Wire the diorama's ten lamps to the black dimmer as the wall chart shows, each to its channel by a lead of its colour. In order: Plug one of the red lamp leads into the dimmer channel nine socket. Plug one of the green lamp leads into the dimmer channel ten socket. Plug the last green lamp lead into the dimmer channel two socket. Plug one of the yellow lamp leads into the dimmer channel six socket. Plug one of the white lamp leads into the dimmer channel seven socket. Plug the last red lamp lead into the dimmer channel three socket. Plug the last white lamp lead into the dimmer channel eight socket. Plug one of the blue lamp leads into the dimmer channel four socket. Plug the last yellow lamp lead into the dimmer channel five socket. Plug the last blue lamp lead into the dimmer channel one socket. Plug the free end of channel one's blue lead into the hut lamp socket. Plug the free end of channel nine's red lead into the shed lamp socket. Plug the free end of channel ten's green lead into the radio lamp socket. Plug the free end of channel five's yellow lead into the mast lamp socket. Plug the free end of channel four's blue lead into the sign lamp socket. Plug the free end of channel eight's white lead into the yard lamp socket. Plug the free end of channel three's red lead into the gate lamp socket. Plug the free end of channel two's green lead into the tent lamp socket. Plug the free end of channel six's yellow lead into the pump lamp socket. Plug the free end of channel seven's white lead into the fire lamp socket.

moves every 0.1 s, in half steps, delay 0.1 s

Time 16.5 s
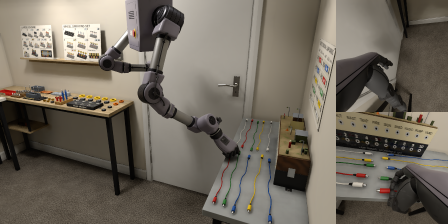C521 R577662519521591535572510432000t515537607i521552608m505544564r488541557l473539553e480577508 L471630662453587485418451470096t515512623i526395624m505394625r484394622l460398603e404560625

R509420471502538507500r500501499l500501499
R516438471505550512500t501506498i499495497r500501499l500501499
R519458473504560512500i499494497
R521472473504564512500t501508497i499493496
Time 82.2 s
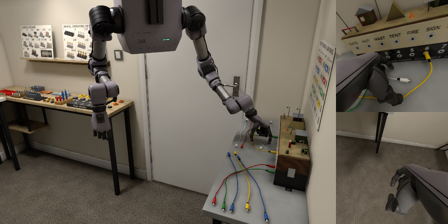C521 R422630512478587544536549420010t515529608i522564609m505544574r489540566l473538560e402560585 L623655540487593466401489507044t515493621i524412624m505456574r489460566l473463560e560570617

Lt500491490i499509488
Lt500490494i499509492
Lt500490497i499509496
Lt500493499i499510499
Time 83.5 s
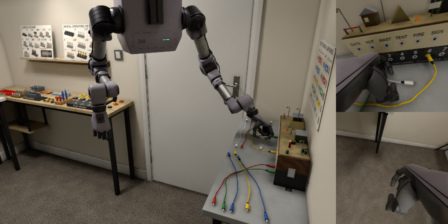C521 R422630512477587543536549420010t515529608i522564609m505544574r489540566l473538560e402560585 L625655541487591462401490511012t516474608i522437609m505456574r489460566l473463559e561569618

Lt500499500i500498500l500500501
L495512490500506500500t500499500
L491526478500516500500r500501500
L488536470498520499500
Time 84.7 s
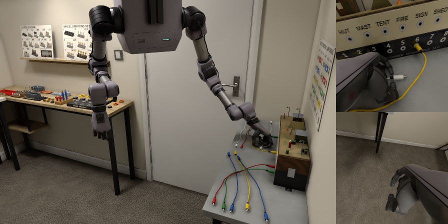C521 R422630512477587543536549420010t515529608i522564609m505544574r489540566l473538560e402560585 L622665535482591463404491526010t516472608i522437609m505456575r489460566l473462559e558576607

Lt499499501i500499501
L499506502t500496501i500503501
L499508502t500495501i500504501
L497510503501500503500
Li499504500
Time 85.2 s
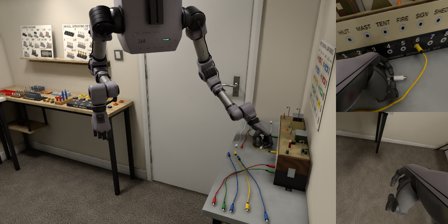C521 R422630512477587543536549420010t515529608i522564609m505544574r489540566l473538560e402560585 L622665535482591463404491526006t516468608i522439609m505456575r489460566l473462559e558576607

Li500504501
Lt499498501i500504501
Lt499497501i500504501
Li500504500
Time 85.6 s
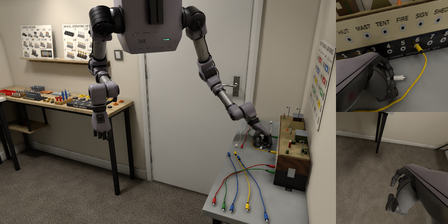C521 R422630512477587543536549420010t515529608i522564609m505544574r489540566l473538560e402560585 L622665535481591463404491527001t516467608i522444609m505456575r489460566l473462559e558576607

Lt499497500i500504500
Lt499501500i500500501
Lt500498499i500502499m500500499r500500499
Lt500494498i500506497m500500497r500500497l500500498
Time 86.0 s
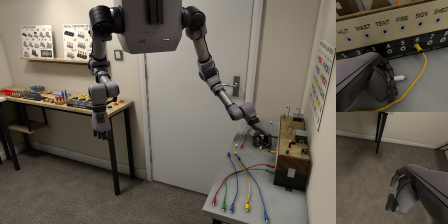C521 R422630512477587543536549420010t515529608i522564609m505544574r489540566l473538560e402560585 L622665535481591464404491527000t516466607i521447609m505456575r489460566l473462559e558576607

L496508505t500491497i499508496
L498490506m500500497r500500497l500500497
L501464509502498501500t500492498m500500497r500500497
L497442501502486501500t501494499i500505498m500500497r500500497l500500498
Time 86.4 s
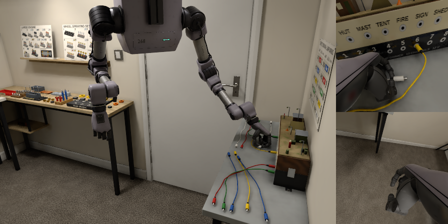C521 R422630512477587543536549420010t515529608i522564609m505544574r489540566l473538560e402560585 L622664535481591464404490526000t515464607i521448609m505456571r489460563l473462556e559575608

L490436492503470503500t501494498i499506497m500500497r500500497l500500498
L478452479504456506500t502493497i500508496m500500497r500499497l500500498
L469474469506444507500t502491497i499509495m500500497r500499497l500499498
L461490462506438507500m500500497l500499498
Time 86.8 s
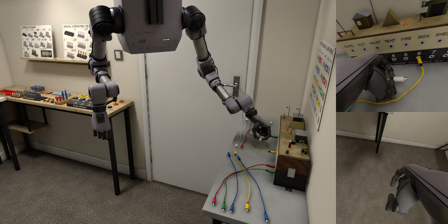C521 R422630512477587544536549420010t515529608i522564609m505544574r489540566l473538560e402560585 L619652533488592463401487501000t515463607i521448609m505456567r489460559l473462554e557573614

L462494460506438507500t502491496m500500497r500499498l500499498
L463494461508438507500t502491496i499509494
L462496460508438507500m500499498r500499499l500499499
L460498459508440507500
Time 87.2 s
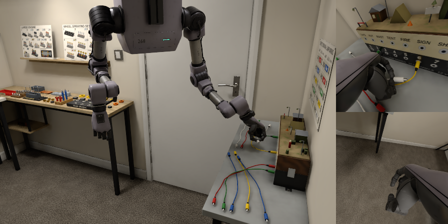C521 R422630512477587543536549420010t515529608i522564609m505544574r489540566l473538560e403560586 L611651524501594465414483452000t514462608i521448610m505456563r488458556l472461552e543584595

L462496460508440507500
L462496458508438507500
L462496460508438507500
L463496461508440507500
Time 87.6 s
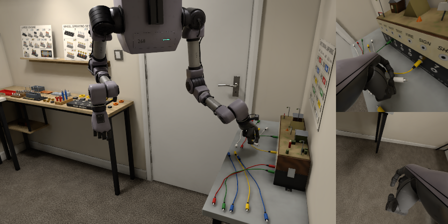C521 R422630512477587543536549420010t515529608i522564609m505544574r489540566l473538560e403560586 L603650516511595472445483418000t514462608i521448610m505455563r488458556l472460551e537587574

L466498460508440507500
L477502459506442507500
L490508464506444507500
L507516471505454504500
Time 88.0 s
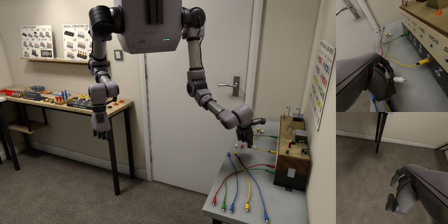C521 R422630512477587543536549420010t515529608i522564609m505544574r489540566l473538560e402560586 L598650509517597483486485402000t514462608i521448610m505455563r488458556l472460551e540585556

L522520481501466503500
L519516490499480502500
hold
Lt502493497i499509495r500499500l500499499
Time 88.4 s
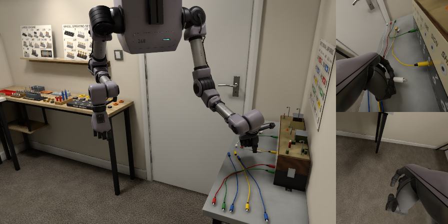C521 R422630512477587543536549420010t515529608i522564609m505544574r489540566l473538560e402560585 L602653506518597486502486401000t514462608i521448610m505455563r488458556l472460551e545583549

Lt502496498i499506496
Lt502497499i500505497
Lt502496499m500500501l500500501
Lr500500501l500501501
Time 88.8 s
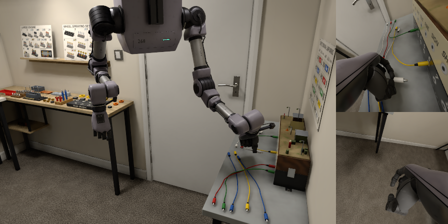C521 R422630512477587543536549420010t515529608i522564609m505544574r489540566l473538560e402560585 L602653506518597486502485401000t514463608i521449610m505455563r488457556l472459550e545583549

Ll500501501
hold
hold
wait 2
L519506490501488498500
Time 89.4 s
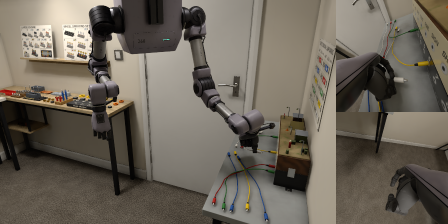C521 R422630512477587543536549420010t515529608i522564609m505544574r489540566l473538560e402560585 L602653506518597486502485401000t514463608i521449610m505455563r488457557l472460551e545583549

L535512481501480496500
L548510475501486496500t502495498m500500501
L542512479t502494497i499506496
L533506485500498500500t502493497i499507496m500500499r500500499
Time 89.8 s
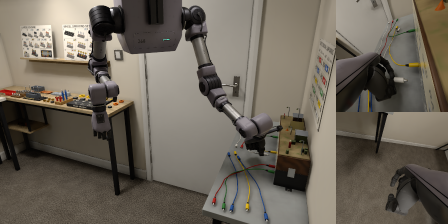C521 R422630512477587543536549420010t515529608i522564609m505544574r489540566l473538560e402560585 L609656502521597489511486402000t514463608i521449610m505455564r488457557l472460551e552579541

L523500489t502492496i499508495
L515500493t502493497i499507496l500499499
L512500496t502496498i500505497
L510500495m500500501
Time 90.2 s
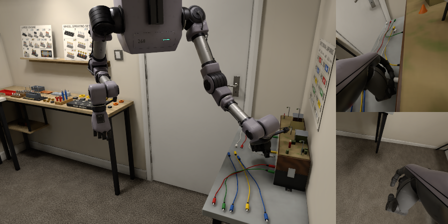C521 R422630512477587543536549420010t515529608i522564609m505544574r489540566l473538560e402560585 L614656500521597489511486402000t514463608i521449610m505455563r488457556l472460551e557574535

L508498495r500500501l500501501
L508498495
L510496495t502494498
L508496495i500507496
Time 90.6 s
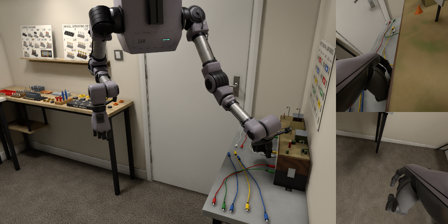C521 R422630512477587543536549420010t515529608i522564609m505544574r489540566l473538560e402560585 L615656500521597489512486402000t514463608i521449610m505455564r488457557l472460552e558573533

Lt503493497i499508495m500500499r500500499l500499499
Lt503492496i499509494
Lt503491496i499510494
L506496496i499511493
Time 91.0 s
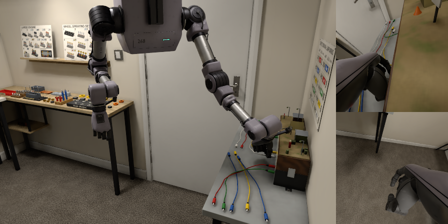C521 R422630512477587543536549420010t515529608i522564609m505544574r489540566l473538560e402560585 L615656500521597489512486402000t513462608i521448610m505455563r488457556l472460551e559572533

L511498493
L514498490
L518494487
L518492487
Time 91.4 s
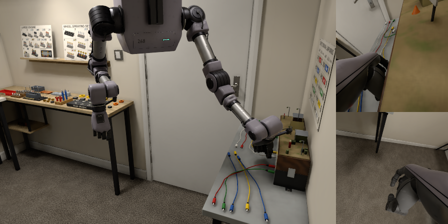C521 R422630512477587544536549420010t515529608i522564609m505544574r489540566l473538560e402560585 L616657499520597490512487402000t512460608i521448611m505455563r488457556l472460551e560571531

L518490487
L520490486
L520490486
L520488486
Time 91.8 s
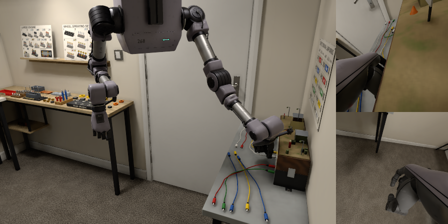C521 R421630512477587544536549420010t515529608i522564609m505544574r489540566l473538560e402560585 L617656498521597490512487402000t512460608i521447611m505455563r488457556l472460551e561569529

L515488489
hold
hold
L514490490
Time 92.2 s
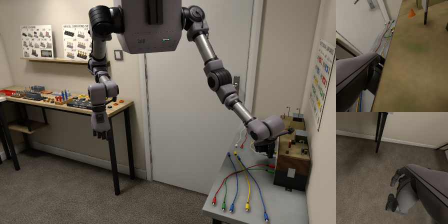C521 R421630512477587544536549420010t515529608i522564609m505544574r489540566l473538560e402560585 L617656498520597490512487402000t512460608i521447611m505455563r488457556l472460551e561569529

hold
hold
L506496496
L498500499500500500500t504497498i499507495m500501502r500501502l500501502
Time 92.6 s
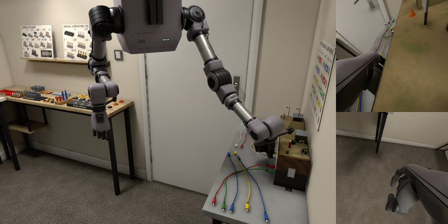C521 R421630512477587544536549420010t515529608i522564609m505544574r489540566l473538560e402560585 L617656498520597489512487402000t512460608i521447611m505455563r488457556l472460551e561569529

L497500501t503505500i500496498m500500506r500501505l501502505
L496496500t503510501i501489499m500501510r500502509
L485478507500504500500t502511502i501488500m500501508r500502507l501502506
L468462516500510500500t502509501m500501505r500501505
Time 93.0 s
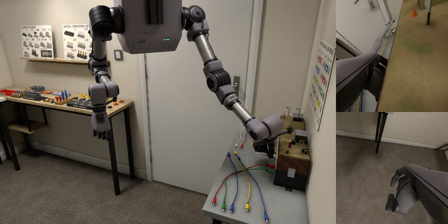C521 R422630512477587543536549420010t515529608i522564609m505544574r489540566l473538560e402560585 L616655499520597489512487402004t515467608i522440609m505456571r489459563l473462555e560571531

L444466535500526500500t500503500i500498500m500500502l500500503
L429476548499540497500t500500499
L439488560497552497500
L466500562496560494500t500499500
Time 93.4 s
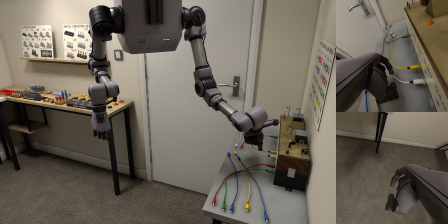C521 R422630512477587544536549420010t515529608i522564609m505544574r489540566l473538560e402560585 L603648508518597482484485402011t516472608i522436610m505457574r489460566l473462559e543585555

L488508562495564492500
L495510560495566492500
L497512559495566492500
L500512558493564491500
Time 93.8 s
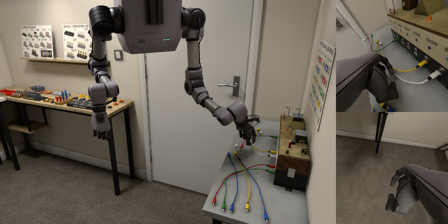C521 R422630512477587544536549420010t515529608i522564609m505544574r489540566l473538560e402560585 L602650519513595473445484418010t516471609i522436610m505457574r489460566l473462559e535587573

L500512558492564493500
L501512560492566493500
L500510556492564493500
L500510556492562493500
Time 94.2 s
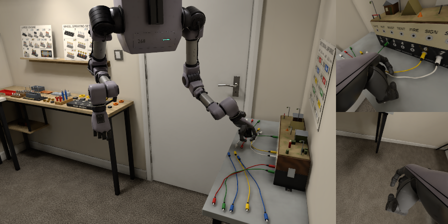C521 R422630512477587544536549420010t515529608i522564609m505544574r489540566l473538560e402560585 L601652532501593463410485459010t516471609i522436610m505457574r489460566l473462559e534581605

L500510556492562493500
L500512556494562493500
L500510545493552495500
L500506534495538496500
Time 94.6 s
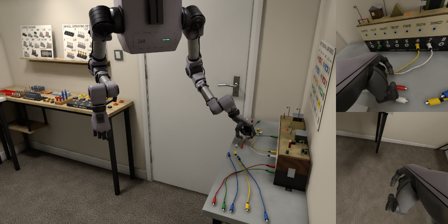C521 R422630512478587544536549420010t515529608i522564609m505544574r489540566l473538560e402560585 L601654542490592462401489498010t516471609i522436610m505457574r489460566l473462559e540573620

L501504520496520499500
L501502509498508499500
hold
hold
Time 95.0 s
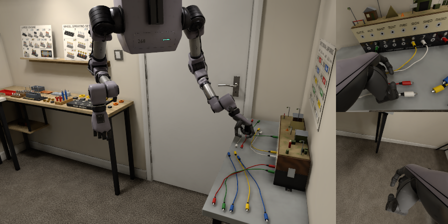C521 R422630512477587543536549420010t515529608i522564609m505544574r489540566l473538560e402560585 L601655545487591461401490512010t516471609i522436610m505457574r489460566l473462559e544568626

hold
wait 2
L495524490
L491546479500502500500
L488550481
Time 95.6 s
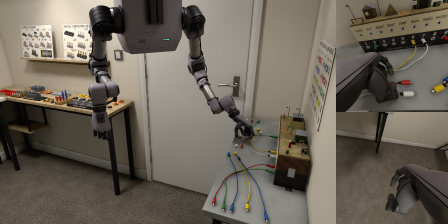C521 R422630512477587543536549420010t515529608i522564609m505544574r489540566l473538560e403560585 L600660543486591461401490512010t516471609i522436610m505457574r489460566l473462559e542572622

L493540489
L496524492
L497512490
L494510493
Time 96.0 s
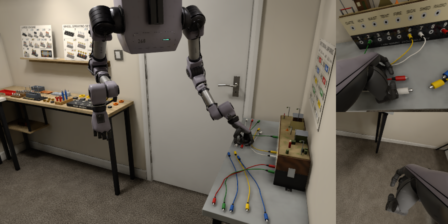C521 R422630512477587543536549420010t515529608i522564609m505544574r489540566l473538560e402560585 L599665541486591461401490513009t515471608i522436610m505457574r489460566l473462559e540575617

hold
hold
L495508496
Li500502500
L495510496t500497501i499505500
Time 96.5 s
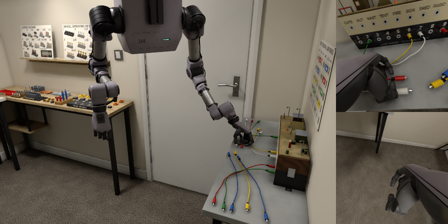C521 R422630512477587544536549420010t515529608i522564609m505544574r489540566l473538560e402560585 L599665541485591462401490513009t515470607i522436610m505457574r489460566l473462559e540575617

L495512496
L495514496i499505500
Lt500497501i499505500
Li499505500
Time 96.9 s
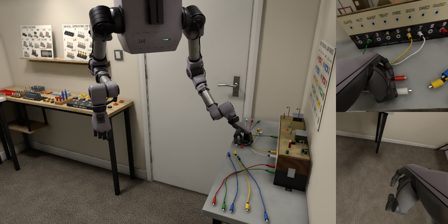C521 R422630512478587543536549420010t515529608i522564609m505544574r489540566l473538560e402560585 L599665541485591461401489513004t515468607i522441609m505457574r489460566l473462559e540575617

Lt500497501i499504500
Lt500497501i499504500
Lt500497502i500504501
Lt500500501i500500501
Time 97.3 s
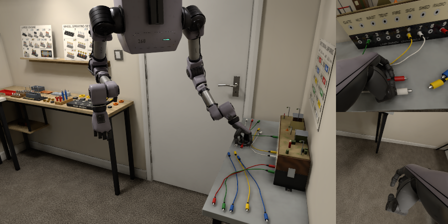C521 R422630512478587543536549420010t515529608i522564609m505544574r489540566l473538560e402560585 L599665541485591461401490513000t515465607i521448609m505457574r489460566l473462559e540575617

Lt501497499i500502498m500500498r500500498l500500499
Lt501492497i499507495m500500497r500500497l500500497
Lt501491497i499508495m500500497r500500497
Lm500500497r500500497l500500498
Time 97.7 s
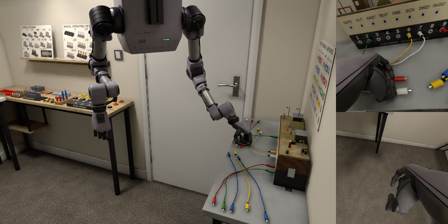C521 R422630512477587543536549420010t515529608i522564609m505544574r489540566l473538560e402560585 L599665541485591461401490513000t516464607i521448608m505456572r489460564l473462558e540575617

Lm500500497r500500497l500500498
L496506499m500500497r500500497l500500498
L497484501t501494499i500505498m500500497r500500497l500500498
L502458505501496498500t501497500i500503499m500500497r500499498l500499498
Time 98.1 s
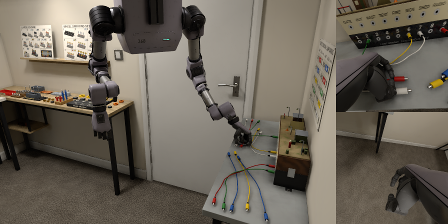C521 R422630512477587543536549420010t515529608i522564609m505544574r489540566l473538560e402560585 L598665541485591462401489513000t515463607i521449608m505456568r489460560l473462555e540575618

L511434511502480501500
L518428513505462504500i500504498r500499500
L518446509506448507500t501496499
L518472504507442509500m500500501
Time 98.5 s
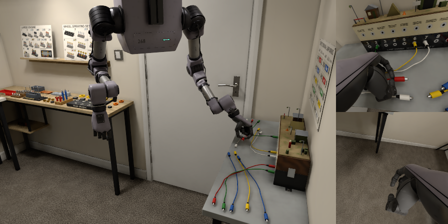C521 R422630512477587544536549420010t515529608i522564609m505544574r489540566l473538560e402560585 L601653543490592461401488498000t515463608i521448609m505456566r488459559l473461553e541571623

L516484502507438509500r500500501l500500501
L516488502508436507500m500500502
L516494502508436507500
L516498502509434510500r500500501l500500501
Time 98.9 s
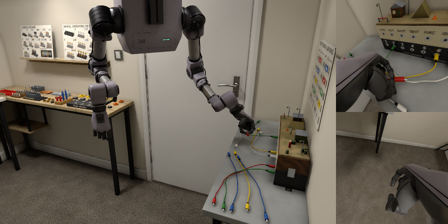C521 R422630512477587543536549420010t515529608i522564609m505544574r489540566l473538560e402560585 L605648544503593464415483450000t515463608i521448609m505456567r488459560l473461554e541577613

L518500503509436510500
L519502501510436508500
L519504501510436508500
L520504499507436509500
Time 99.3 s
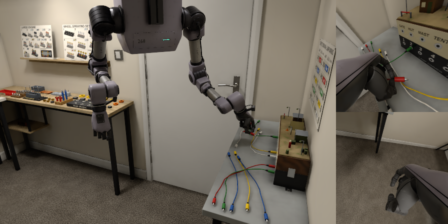C521 R422630512477587543536549420010t515529608i522564609m505544574r489540566l473538560e402560585 L610649545512596473449483416000t515463608i521448609m505456568r488459560l473461555e546582600

L526508499508438507500
L531514497506442507500
L532520495504454506500
L532522495501468503500
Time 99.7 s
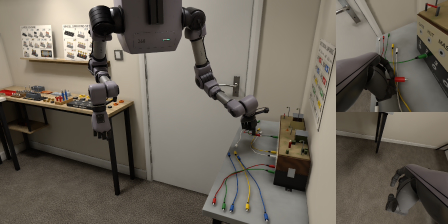C521 R422630512477587543536549420010t515529608i522564609m505544574r489540566l473538560e402560585 L615650545516597482486485402000t515463608i521449609m505456568r488459560l473461555e553583590

L521514495500482500500
hold
hold
hold
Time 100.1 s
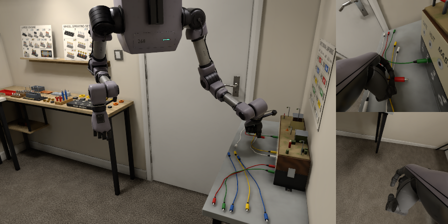C521 R422630512477587543536549420010t515529608i522564609m505544574r489540566l473538560e402560585 L619653544518597486502485401000t515463608i521449609m505456568r488459560l473461555e558583584

Lm500500499r500500498l500500499
Lm500499498l500499498
Lr500499498
Lm500500498
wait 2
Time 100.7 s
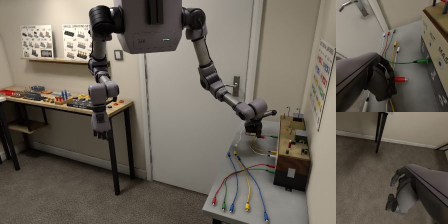C521 R422630512477587543536549420010t515529608i522564609m505544574r489540566l473538560e402560585 L619653544518597486502485401000t515463608i521449609m505456565r488458558l472460553e558583584

L516506497503496503500
L534510494505492504500
L548510486r500500499l500500499
L545510487
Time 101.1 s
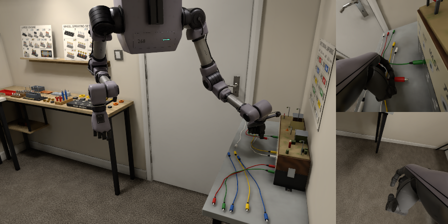C521 R422630512477587543536549420010t515529608i522564609m505544574r489540566l473538560e402560585 L625655543517598488505487401000t515463608i521449609m505456565r488458558l472460553e563581577

L535506487500498500500m500500501r500501500l500501500
L525500490r500501502l500501501
L518500492m500500502
L510500495m500500501r500500501
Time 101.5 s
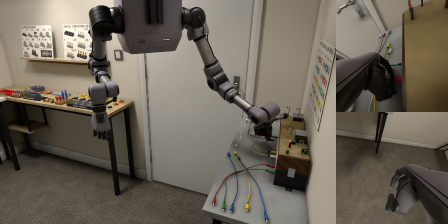C521 R422630512477587543536549420010t515529608i522564609m505544574r489540566l473538560e402560585 L631656541517598489506487401000t515463608i521449609m505456566r488459559l473461553e566580572

L510500495m500500499r500499499l500499500
L510498495
L511498493l500499499
L512498492i500505498r500500499
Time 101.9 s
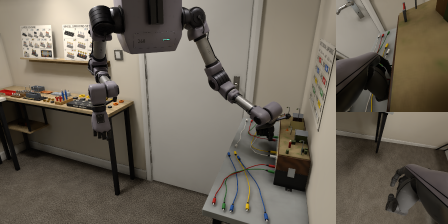C521 R422630512477587543536549420010t515529608i522564609m505544574r489540566l473538560e402560585 L633656540517598489506488401000t514463608i521448609m505456565r488458558l472460553e568580570

L511496493t502495498i500505497m500499499
Li499506497
Lt502494498i499507496
Lt503494497i500508495
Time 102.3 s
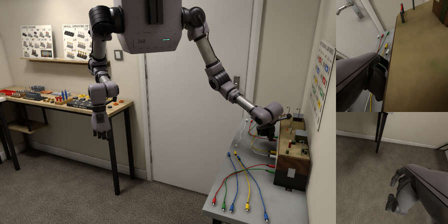C521 R422630512477587543536549420010t515529608i522564609m505544574r489540566l473538560e402560585 L634656540516598489507488401000t514462608i521448610m505455564r488458557l472460552e569579569

Lt503493497i499509495
L509498493t503492496i499510494
L514498490m500500499r500500499l500500499
L516496487i499511493r500499499
L518494485
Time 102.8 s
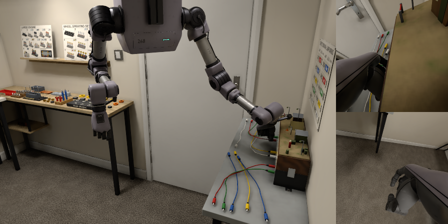C521 R422630512477587543536549420010t515529608i522564609m505544574r489540566l473538560e402560585 L634656539516598489507488401000t513461608i521448610m505455564r488458557l472460552e569579568

L518492485
L518490485
L518492487
L515494489
